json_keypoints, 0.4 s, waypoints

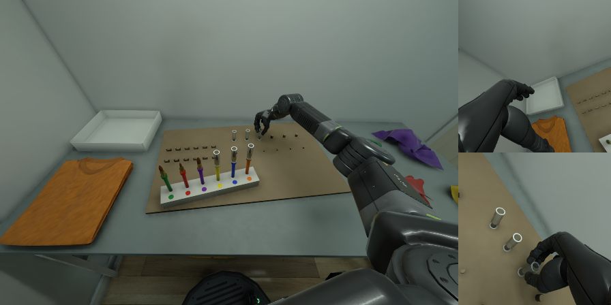R 656 -368 865, 0 0 -100, 96 29 0, 14, tips 15 31 125, 24 60 126, 6 60 127, -10 40 66, -21 39 60. L 525 152 1371, 0 0 -100, -100 0 0, 96, tips 15 12 123, 21 -106 124, 4 -106 125, -13 -107 122, -28 -104 102. Base. Head -17 44. Camera 95 -26 1377, 66 -21 -72, -29 -96 1
{"right": {"points": [656.2, -368.0, 984.6, 639.7, -372.7, 864.6, 671.8, -363.1, 864.5], "thumb": [15.0, 31.3, 124.8], "index": [23.8, 59.6, 125.7], "middle": [6.1, 59.9, 126.5], "ring": [-9.7, 39.9, 65.6], "little": [-21.5, 38.7, 59.8]}, "left": {"points": [525.1, 151.7, 1491.2, 466.6, 151.7, 1371.4, 582.6, 151.7, 1370.9], "thumb": [15.0, 12.0, 123.1], "index": [21.1, -105.7, 124.2], "middle": [4.0, -106.2, 125.3], "ring": [-12.5, -106.9, 121.5], "little": [-28.1, -104.4, 102.2]}, "base": [0.0, 0.0, 0.000], "head": [-0.298, 0.763]}

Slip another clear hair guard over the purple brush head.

{"right": {"points": [655.6, -368.2, 988.6, 646.2, -370.9, 868.5, 665.3, -364.9, 868.6], "thumb": [15.8, 41.0, 122.2], "index": [22.9, 56.5, 124.4], "middle": [6.1, 55.1, 123.9], "ring": [-9.7, 40.4, 63.1], "little": [-20.5, 39.7, 57.8]}, "left": {"points": [524.5, 152.3, 1491.4, 466.2, 152.1, 1371.5, 582.2, 152.3, 1371.2]}, "base": [-0.3, 0.0, -0.001]}
